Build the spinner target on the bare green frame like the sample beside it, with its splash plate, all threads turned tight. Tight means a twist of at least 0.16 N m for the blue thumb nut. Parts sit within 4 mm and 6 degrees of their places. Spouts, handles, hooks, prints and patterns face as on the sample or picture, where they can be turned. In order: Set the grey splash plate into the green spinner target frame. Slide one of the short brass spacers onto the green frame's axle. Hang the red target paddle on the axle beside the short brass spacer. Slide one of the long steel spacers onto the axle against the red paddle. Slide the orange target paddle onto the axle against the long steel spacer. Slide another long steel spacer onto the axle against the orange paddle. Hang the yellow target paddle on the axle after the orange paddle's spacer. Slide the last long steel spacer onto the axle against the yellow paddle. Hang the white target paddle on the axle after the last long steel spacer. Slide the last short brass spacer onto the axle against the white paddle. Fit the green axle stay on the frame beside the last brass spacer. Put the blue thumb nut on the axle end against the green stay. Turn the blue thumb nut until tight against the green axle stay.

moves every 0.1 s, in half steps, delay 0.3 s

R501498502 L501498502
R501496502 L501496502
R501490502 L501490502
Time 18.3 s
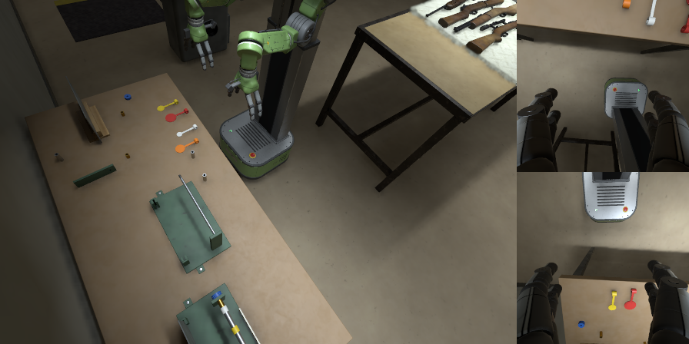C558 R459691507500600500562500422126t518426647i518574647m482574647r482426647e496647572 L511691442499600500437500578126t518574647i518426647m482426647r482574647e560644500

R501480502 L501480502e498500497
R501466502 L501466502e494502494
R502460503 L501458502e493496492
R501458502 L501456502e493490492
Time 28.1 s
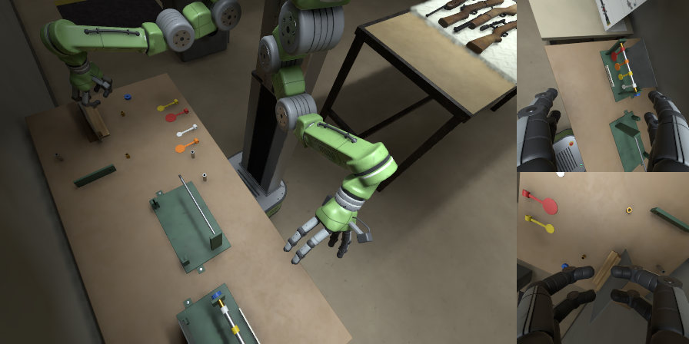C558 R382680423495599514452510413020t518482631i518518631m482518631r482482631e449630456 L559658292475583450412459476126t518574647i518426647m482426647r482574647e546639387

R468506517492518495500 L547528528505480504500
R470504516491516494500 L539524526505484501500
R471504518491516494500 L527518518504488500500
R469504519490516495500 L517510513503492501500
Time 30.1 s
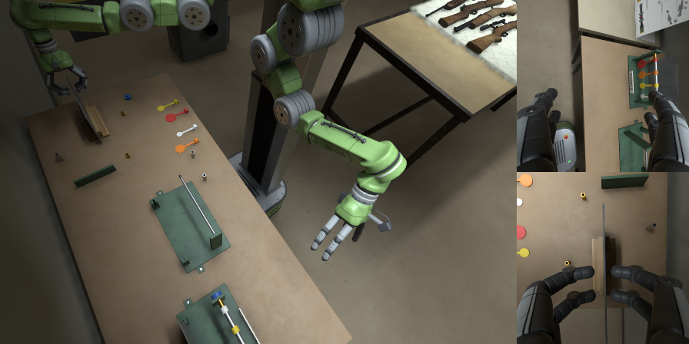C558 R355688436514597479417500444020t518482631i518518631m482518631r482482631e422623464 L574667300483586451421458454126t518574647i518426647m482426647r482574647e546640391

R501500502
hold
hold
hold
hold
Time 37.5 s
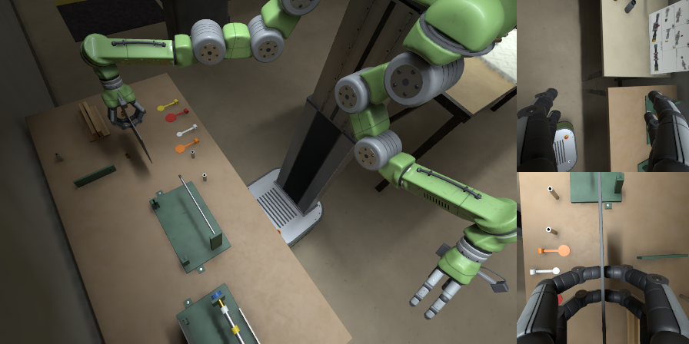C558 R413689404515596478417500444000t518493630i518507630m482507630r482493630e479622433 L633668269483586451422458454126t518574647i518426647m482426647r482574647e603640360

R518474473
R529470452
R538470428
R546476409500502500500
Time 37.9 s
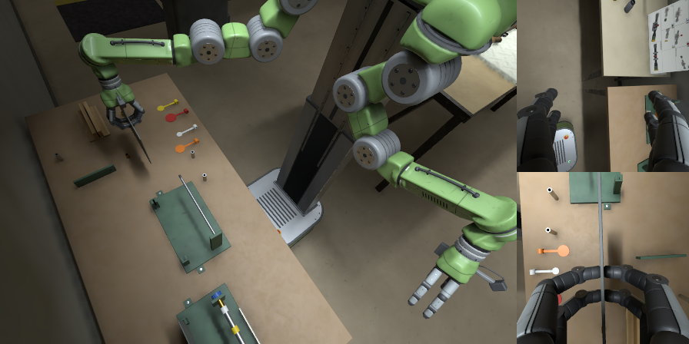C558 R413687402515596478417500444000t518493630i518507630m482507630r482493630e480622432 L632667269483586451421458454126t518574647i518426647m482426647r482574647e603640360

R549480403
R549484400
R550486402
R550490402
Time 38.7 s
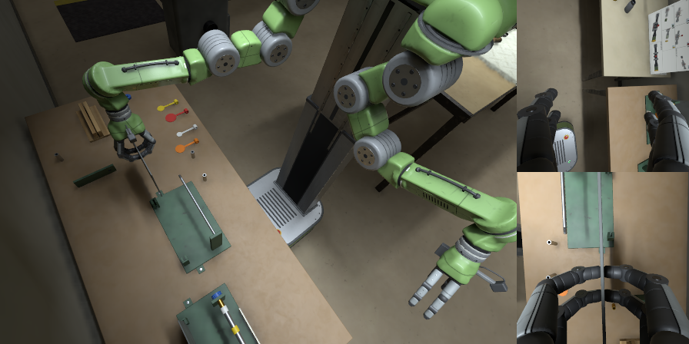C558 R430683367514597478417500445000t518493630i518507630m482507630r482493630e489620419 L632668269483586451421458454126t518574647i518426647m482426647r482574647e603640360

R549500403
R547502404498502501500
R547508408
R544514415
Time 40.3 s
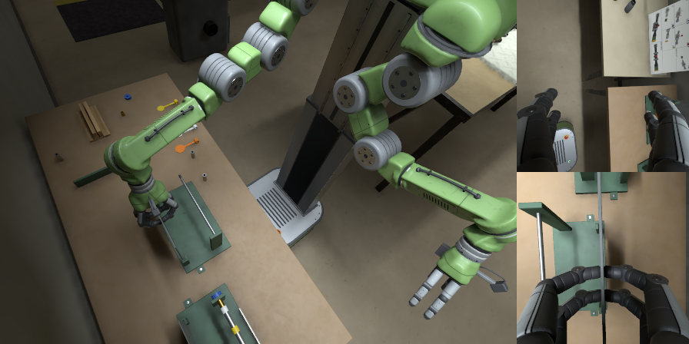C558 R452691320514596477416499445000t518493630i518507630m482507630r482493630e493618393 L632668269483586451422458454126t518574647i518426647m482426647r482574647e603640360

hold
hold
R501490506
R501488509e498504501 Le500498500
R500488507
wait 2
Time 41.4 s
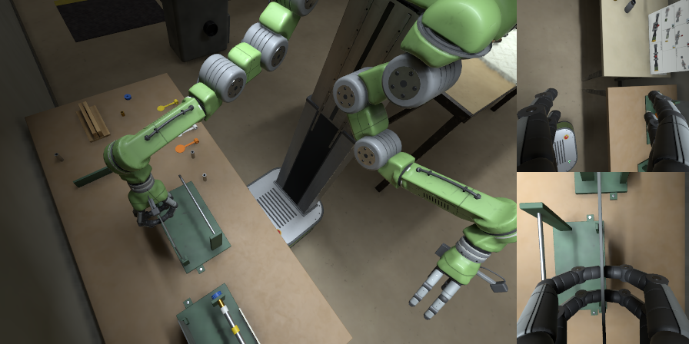C558 R452690320514596477416499445000t518493630i518507630m482507630r482493630e493619393 L632668269483586451422458454126t518574647i518426647m482426647r482574647e603640360

R508494502
R509494499499498503500
R510496501
R507498503
R504500502
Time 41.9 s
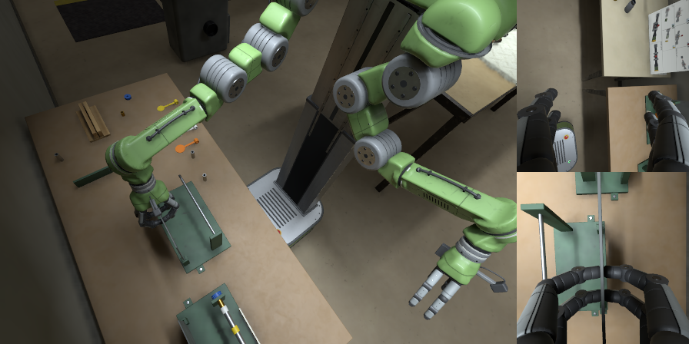C558 R453691320514596477416499445000t518493630i518507630m482507630r482493630e494620393 L632668269483586451422458454126t518574647i518426647m482426647r482574647e603640360

R502504503
R502504503
R500504504
R500502504
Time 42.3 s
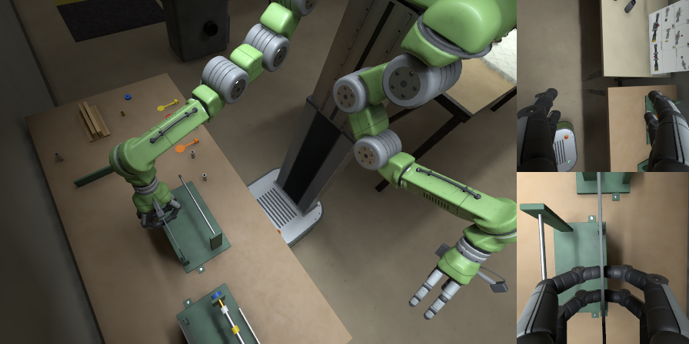C558 R454692320513597478417499445000t518493630i518507630m482507630r482493630e495621393 L632668269483586451422458454126t518574647i518426647m482426647r482574647e603640360

R501502506
hold
R502500503
hold
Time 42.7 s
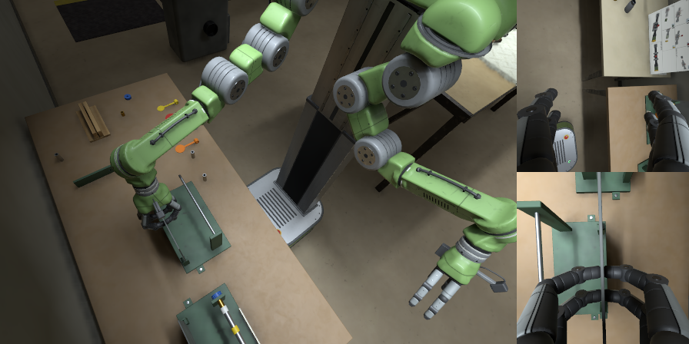C558 R454694320514596477417498445000t518493630i518507630m482507631r482493631e494621393 L632668269483586451422458454126t518574647i518426647m482426647r482574647e603640360

hold
hold
R502494503t500516490m500472473r500528474
R502492503
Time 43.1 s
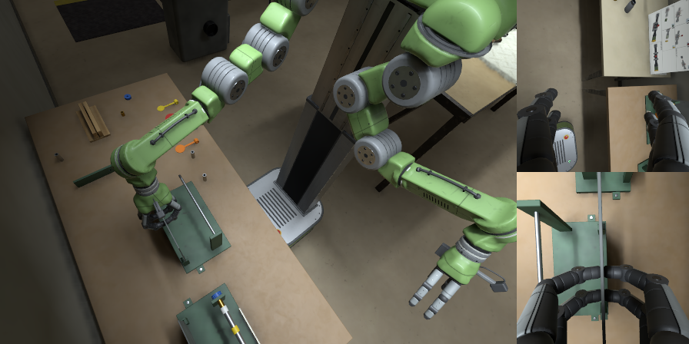C558 R454694320514596477417498445000t518493630i518507630m482507631r482493631e494621393 L632668269483586451422458454126t518574647i518426647m482426647r482574647e603640360

R502490503
R501486502
R501484502
R502482503
R500484504
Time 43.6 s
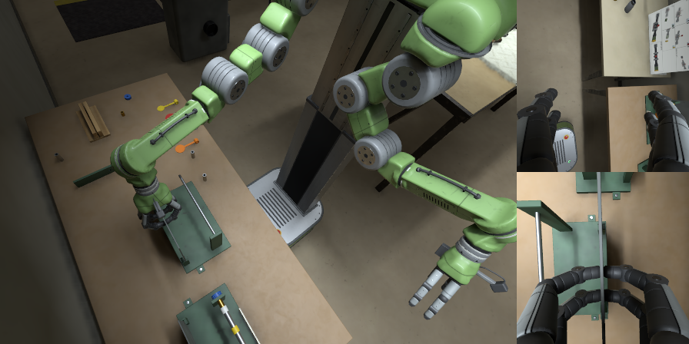C558 R454693320514596477417499445000t518493630i518507630m482507631r482493631e494621393 L632668269483586451422458454126t518574647i518426647m482426647r482574647e603640360

R500486504
hold
hold
hold
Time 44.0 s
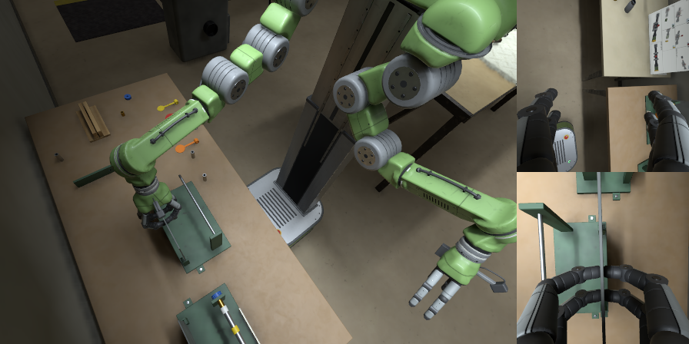C558 R454692320513597478417499445000t518493631i518507631m482507631r482493631e495621393 L632668268483586451422458454126t518574647i518426647m482426647r482574647e603640360

hold
R500492504
R500492507
R498492508
R498494508
R498496508
R498500508
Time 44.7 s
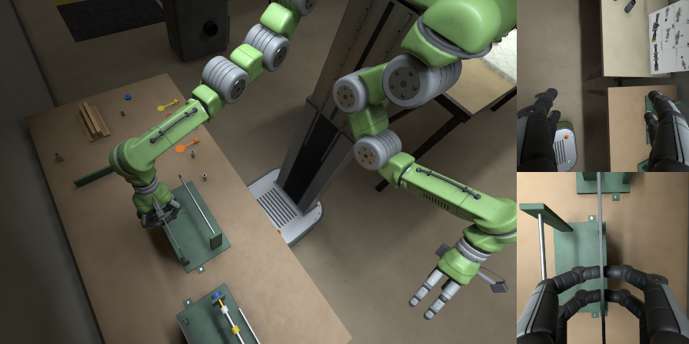C558 R454692320513597478417499445000t518493631i518507631m482507631r482493631e495621393 L632668268483586451422458454126t518574647i518426647m482426647r482574647e603640360

R499502505
R499502503
R502500503
R502500503
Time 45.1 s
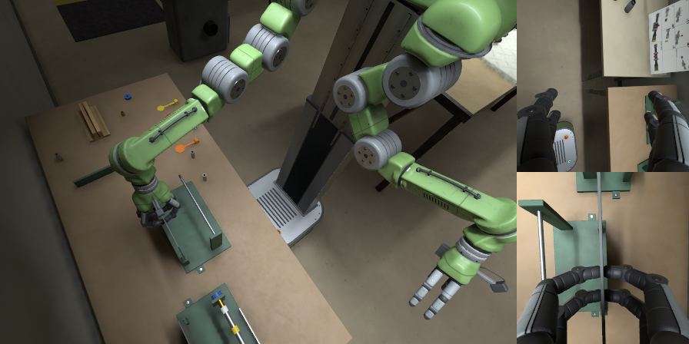C558 R453693321513597478417499445000t518493631i518507631m482507631r482493631e494621394 L632668269483586451422458454126t518574647i518426647m482426647r482574647e603640360

hold
R500494504
hold
hold
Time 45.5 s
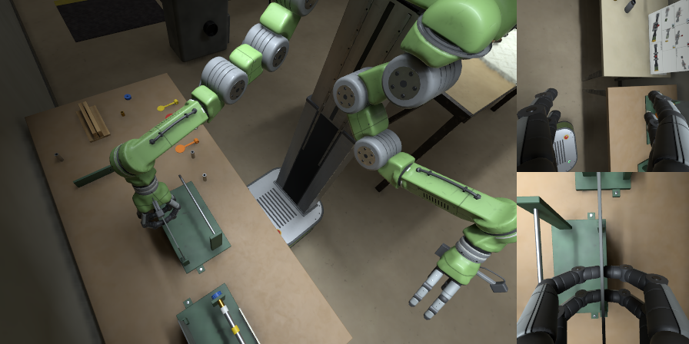C558 R453694321513597478417499445000t518493631i518507631m482507631r482493631e494621394 L632668268483586451422458454126t518574647i518426647m482426647r482574647e603640360

hold
R502496503
R502500503
R502506503
R500512504
R500518504
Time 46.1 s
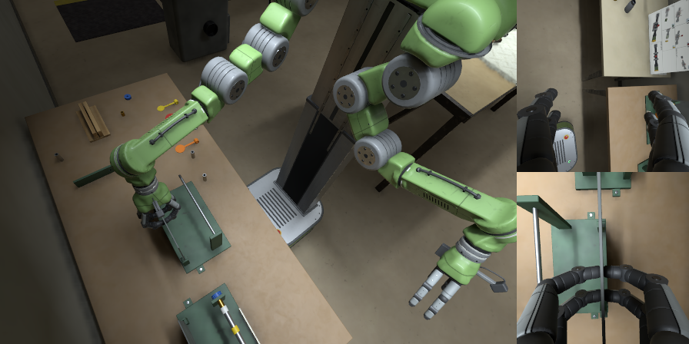C558 R453695321513597478417499445000t518493631i518507631m482507631r482493631e494622393 L632668269483586451422458454126t518574647i518426647m482426647r482574647e603640360

R500520504
R500520504
R500520504
R500518504
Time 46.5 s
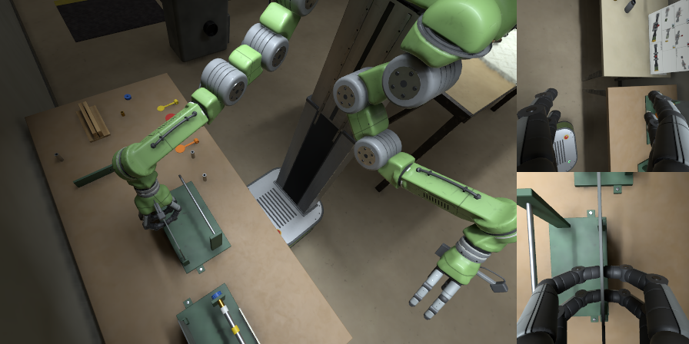C558 R453699321513597478417499445000t518493631i518507631m482507631r482493631e494623393 L632668269483586451422458454126t518574647i518426647m482426647r482574647e603640360

R501512502
R502508503
R501506502t500512492i500478481m500477481r500523481
R500504504t500504498i500491495m500491495r500509495
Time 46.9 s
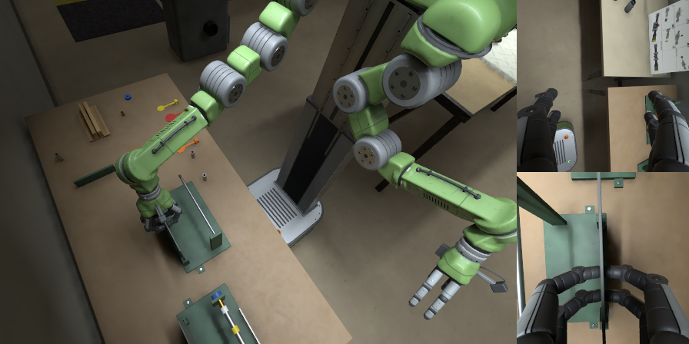C558 R453704321513597478417499445000t518493631i518507631m482507631r482493631e493624392 L632668269483586451422458454126t518574647i518426647m482426647r482574647e603640360

Rt500499500i500500501m500500501r500500501
Rt500498500i500501500m500501500r500499500
Rt500498500i500502500m500502500r500498500
Rt500498499i500502499m500502499r500498499
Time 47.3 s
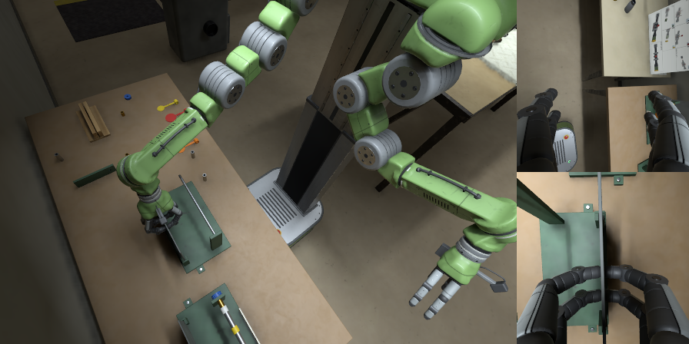C558 R453706320513596477417498445000t518493631i518507631m482507631r482492631e493624392 L633668269483586451422458454126t518574647i518426647m482426647r482574647e603640360

Rt500495499i500507499m500507499r500495499
Rt500490500i500511499m500512499r500490499
R502498503t500490501i500511500m500511500r500490500
Rt500494500
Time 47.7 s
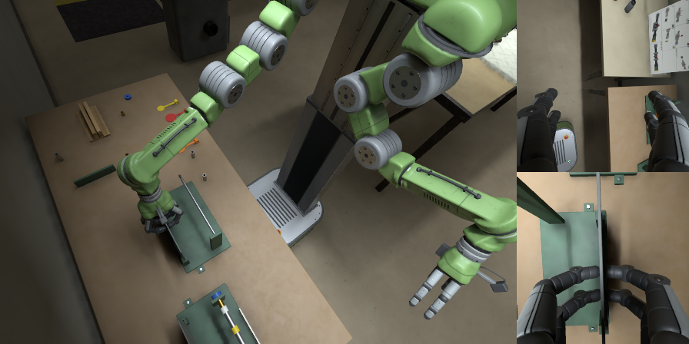C558 R453706321513597478417498445004t518489631i518509631m482509631r482490631e492624392 L632668269483586451422458454126t518574647i518426647m482426647r482574647e603640360

hold
hold
hold
hold
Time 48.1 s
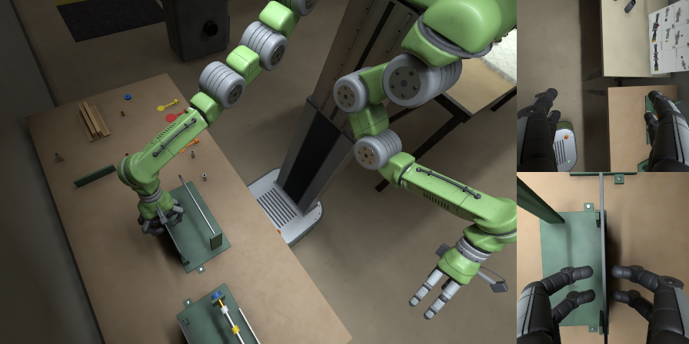C558 R453706321513597477417498445025t518479631i518520631m482520631r482480631e493624392 L632668269483586451422458454126t518574647i518426647m482426647r482574647e603640360

R501500502
hold
hold
hold
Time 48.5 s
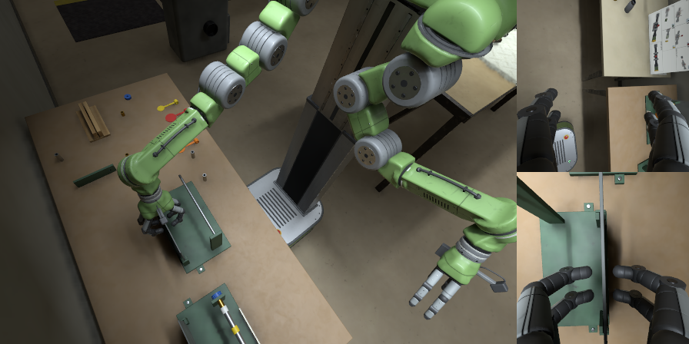C558 R453707321513597478417498445026t518479630i518521631m482521631r482479631e493624392 L632668269483586451422458454126t518574647i518426647m482426647r482574647e603640360

R500494504
R500490504
R499480503
R502470503
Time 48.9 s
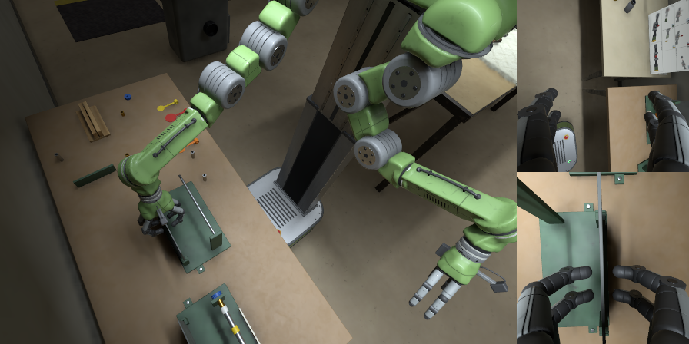C558 R453707320513597478417498445026t518479630i518521631m482521631r482479631e493624391 L632668269483586451422458454126t518574647i518426647m482426647r482574647e603640360

R500454504
R498442508500502500500
R489434521498508501500
R478434537499514503500t500501500i500499500m500498500r500501500e508500533
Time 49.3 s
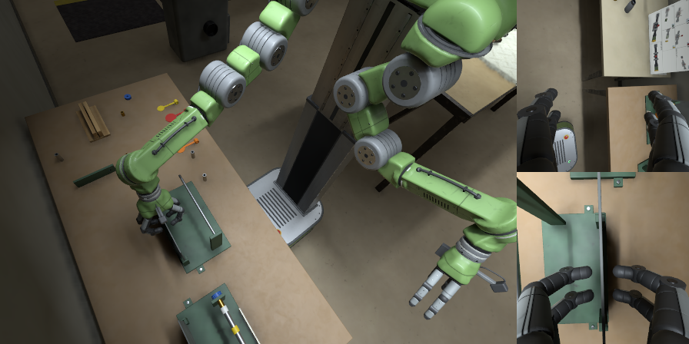C558 R453703320513597477417498445026t518479631i518521631m482521631r482479631e493623392 L632668269483586451422458454126t518574647i518426647m482426647r482574647e603640360

R462446560499524505500e507514547
R447460579499534505500t500501500m500499500 Le502504499
R436482592497544507500i500499500
R431494595495548508500
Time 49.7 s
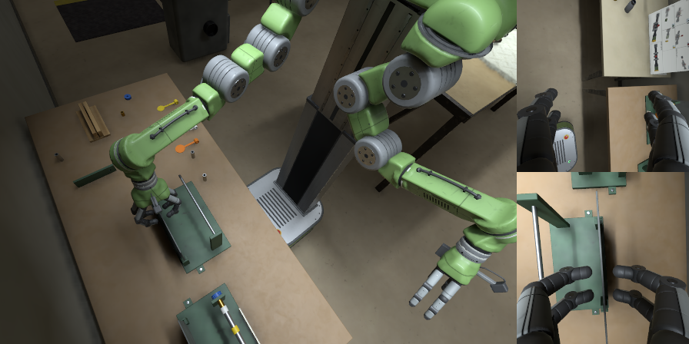C558 R450689325510597476413496451025t518480631i518521631m482520631r482480631e496623399 L632668269483586451422458454126t518574647i518426647m482426647r482574647e603639360

R431506595492550510500
R430512596489552509500
R431520595489552509500
R430524593486554508500
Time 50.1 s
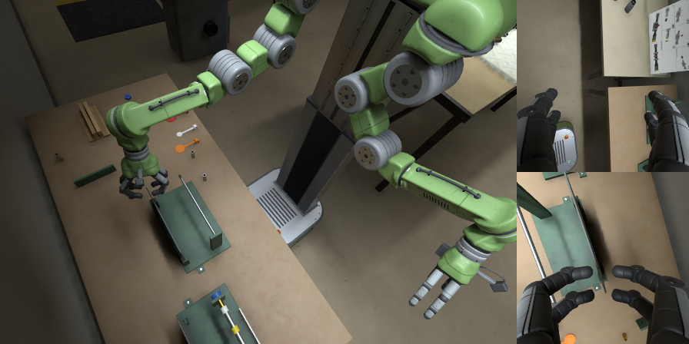C558 R436686343497596472403491480023t518480631i518520631m482520631r482480631e498629412 L632668269483586451422458454126t518574647i518426647m482426647r482574647e603640360

R432532592484554508500
R434538591482552509500
R434544589479552508500
R435550586477552509500
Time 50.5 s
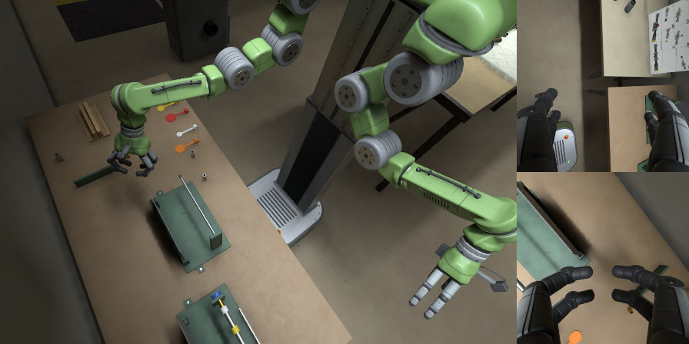C558 R421690362480592467403485518023t518480631i518519631m482520631r482480631e501635423 L632668269483586451422458454126t518574647i518426647m482426647r482574647e603640360

R437556582475552508500
R443564579474550507500
R450568568474546507500
R460570557474540507500
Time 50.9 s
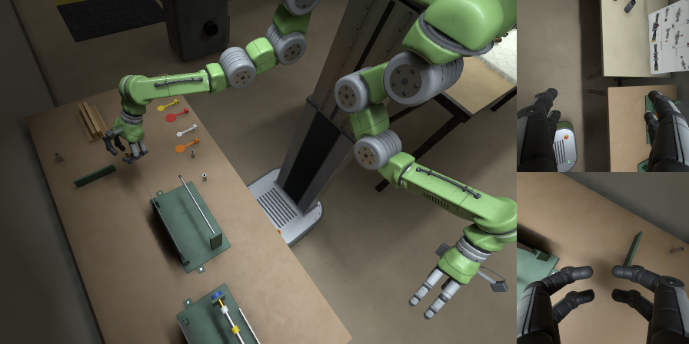C558 R407699380463586465417486554023t518480631i518519631m482520631r482480631e502641431 L632668269483586451422458454126t518574647i518426647m482426647r482574647e603640360

R471564541480530505500
R481550526484522505500
R493532511490512503500
R500516504497506502500
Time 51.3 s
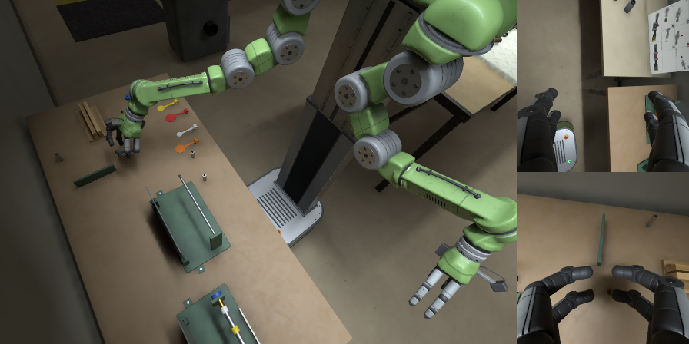C558 R397713393449578463438497578023t518480631i518519631m482520631r482480631e501646435 L632668269483586451422458454126t518574647i518426647m482426647r482574647e603640360

R500504500
R502502499
hold
hold
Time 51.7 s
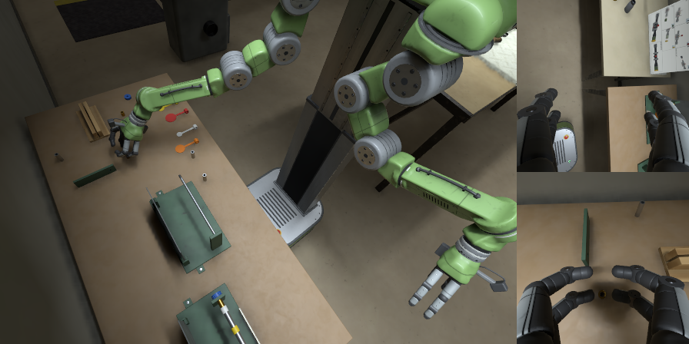C558 R395719395445575463444500583023t518480631i518519631m482520631r482480631e501647436 L632668269483586451422458454126t518574647i518426647m482426647r482574647e603640360

hold
hold
hold
hold
R502498499
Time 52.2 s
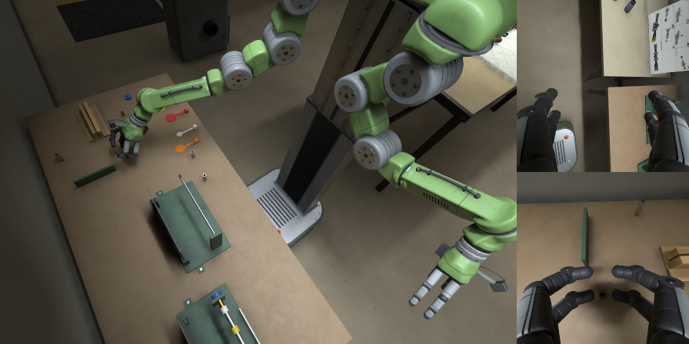C558 R395719395445575463444500583023t518480631i518519631m482520631r482480631e501648435 L632668269483586451422458454126t518574647i518426647m482426647r482574647e603640360

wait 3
R501506502
R500514500
R502528499498500501500
R502538499
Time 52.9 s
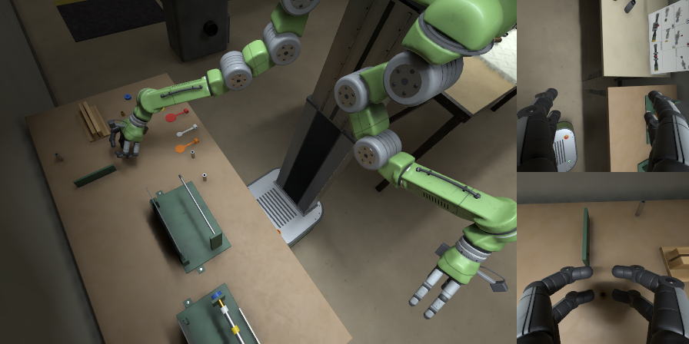C558 R395720395445575463444500583023t518480631i518519631m482520631r482480631e501648435 L632668269483586451422458454126t518574647i518426647m482426647r482574647e603640360

R502538499
R500530500
R503520501
R501510502
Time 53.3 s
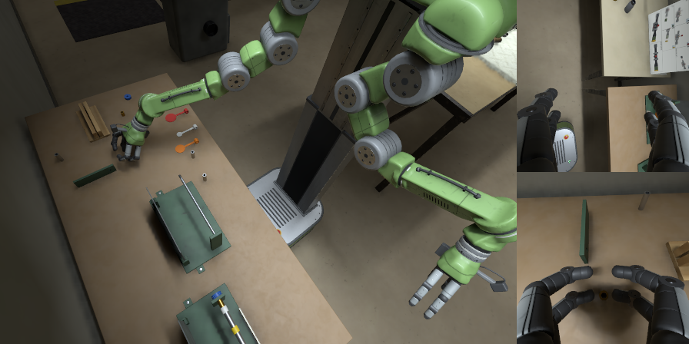C558 R395726394444574463444500583023t518480631i518519631m482520631r482480631e498648435 L632668269483586451422458454126t518574647i518426647m482426647r482574647e603640360

hold
hold
hold
Rt500505500i500495500m500495500r500505500
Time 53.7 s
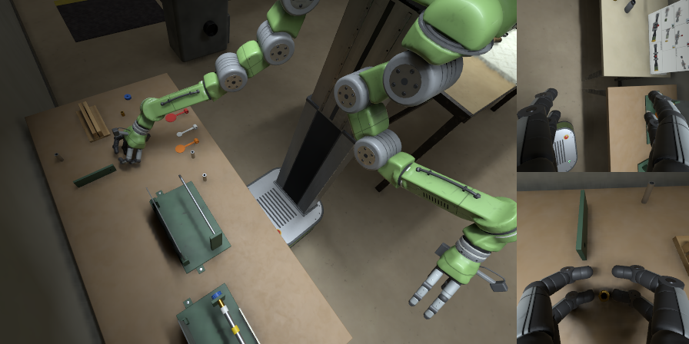C558 R395729394444574463444500583023t518480631i518519631m482520631r482480631e497649434 L632668269483586451422458454126t518574647i518426647m482426647r482574647e603640360

hold
Ri500495500m500495500r500505500
Rt500503500i500495500m500495500r500505500
Rt500503500i500495500m500495500r500505500
Rt500503500i500495500m500498500r500502500
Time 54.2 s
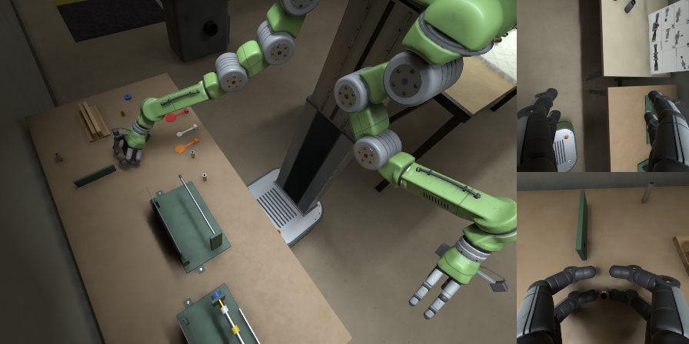C558 R395729394444574463444500583015t518485630i518516631m482516631r482484631e497649434 L632668269483586451422458454126t518574647i518426647m482426647r482574647e603640360

Rt500503500i500495500m500500499r500500499
Rt500504500i500495500
Rt500504500i500495500
Rt500504500
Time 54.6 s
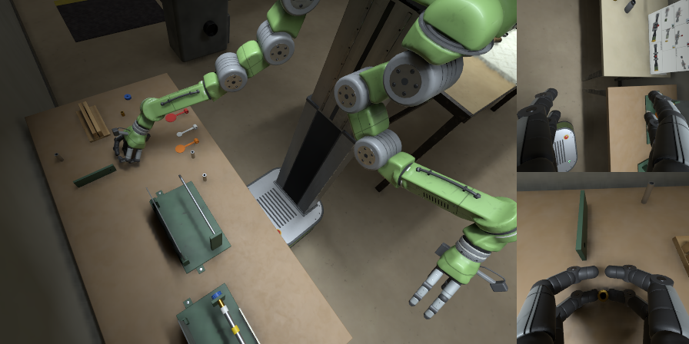C558 R395729394444574463444500583005t518488631i518509631m482514631r482486631e497649434 L632668269483586451422458454126t518574647i518426647m482426647r482574647e603640360

Rt500504500
Rt500504500
R501496502t500501498i500496497m500497498r500503498
R501494502t500500498m500496498
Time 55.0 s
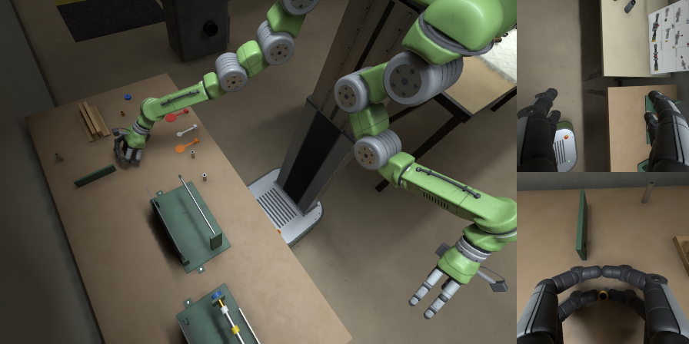C558 R395729394444574463444500583000t518493631i518506631m482514631r482486631e497649434 L632668269483586451422458454126t518574647i518426647m482426647r482574647e603640360

R501486502t500501498i500494497m500495499r500504499
R503472501i500495498m500496499r500504499
R503458501
R503450501
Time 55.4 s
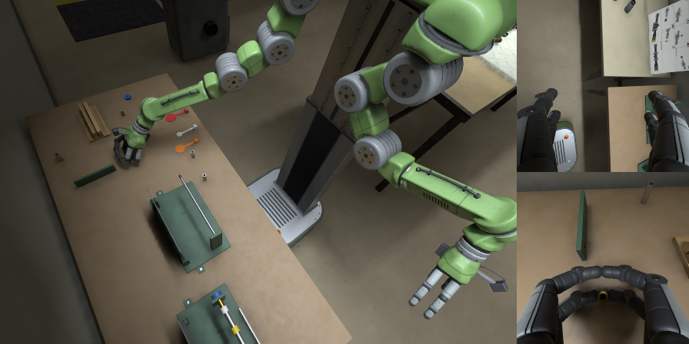C558 R395728394444574463444500583000t518492630i518505630m482513630r482487630e497649434 L632668269483586451422458454126t518574647i518426647m482426647r482574647e603640360

R501452502
R501464502i500497498
R501480502t500501499
R500490500
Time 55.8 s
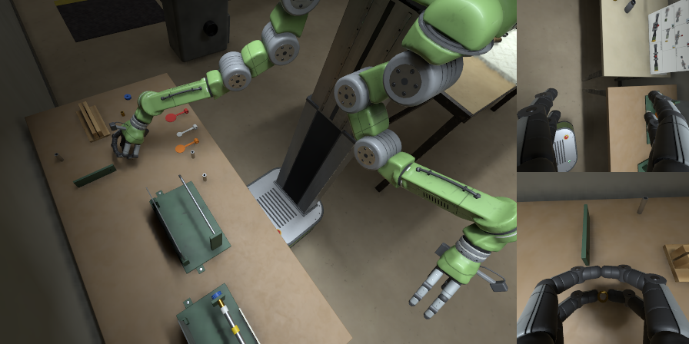C558 R395719394444574463444500583000t518492630i518504631m482513631r482487630e501648435 L632668269483586451422458454126t518574647i518426647m482426647r482574647e603640360

hold
hold
R501500502
R504496502497500499500
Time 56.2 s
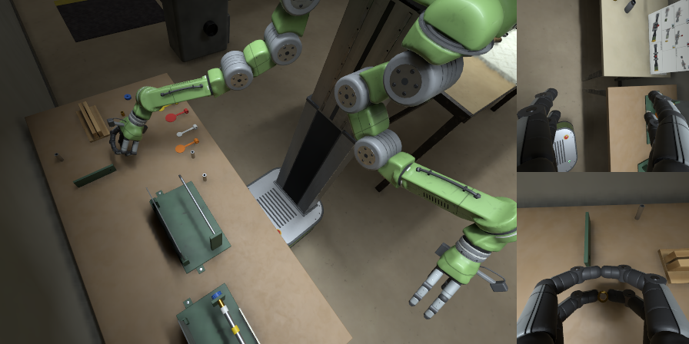C558 R395717394444574463444500583000t518492630i518504630m482513631r482487630e501647435 L632668269483586451422458454126t518574647i518426647m482426647r482574647e603640360

R507490500493502497500
R514482496484504493500
R525474492473506490500
R538468486463508485500
R550466482455510480500
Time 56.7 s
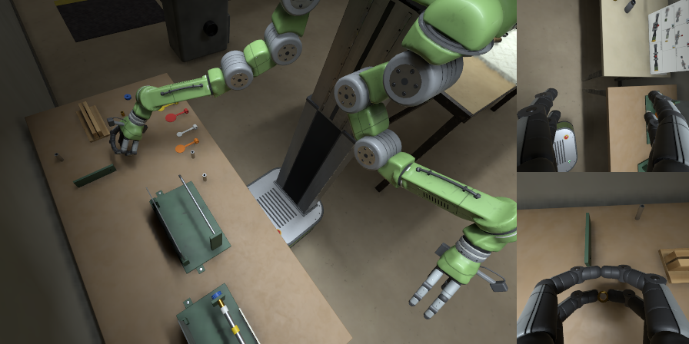C558 R396716394445574461445504584000t518492630i518504630m482513631r482487630e502647436 L632668269483586451422458454126t518574647i518426647m482426647r482574647e603640360

R558464479453510477500
R563470476452508475500t500501499
R563474473453506472500i500498499
R565476472455506471500
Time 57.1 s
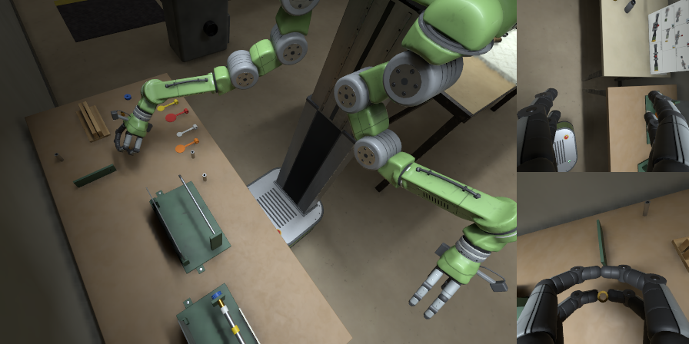C558 R402710391449569448451527583000t518492630i518504630m482513631r482487630e508648438 L632668269483586451422458454126t518574647i518426647m482426647r482574647e603640360

R567478471455504469500i500498498
R569482470456502466500
R569484470456502466500
R570486469458500465500i500498499
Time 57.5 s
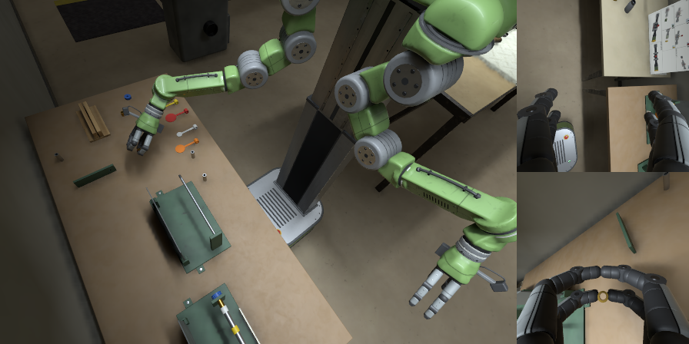C558 R417704384458556428466564569000t518491630i518504630m482513631r482487630e518649441 L632668269483586451422458454126t518574647i518426647m482426647r482574647e603640360

R571490467461498463500
R570492465463496462500
R566498462463494462500
R563506462465492461500
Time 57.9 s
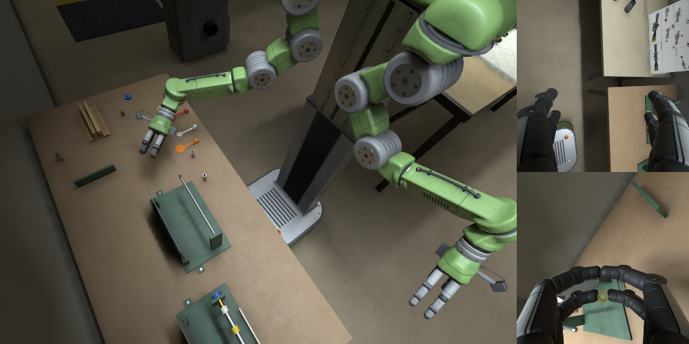C558 R430701378468543416483585550000t518491630i518505630m482513631r482487630e522650442 L632668269483586451422458454126t518574647i518426647m482426647r482574647e603640360

R555510464470492466500
R545514470476494472500
R531514479484496482500
R516508488491496489500
